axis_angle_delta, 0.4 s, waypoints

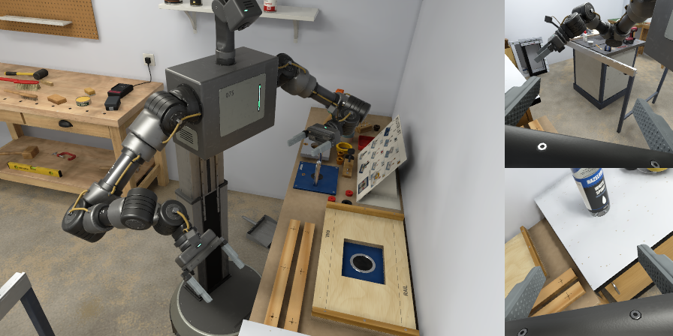R 472 -414 305, 81 13 -57, 7 -99 -13, 110. L 343 63 436, -19 -97 -17, -95 22 -20, 110. Base. Camera 926 -821 1064, -55 61 -56, 73 68 2

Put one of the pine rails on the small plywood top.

right position: 0.0 0.0 0.0
left position: 4.7 -4.1 -12.4; rotation: 0.67 0.27 0.69 24.2; gripper: 7.0
base: 0.0 0.0 0.0
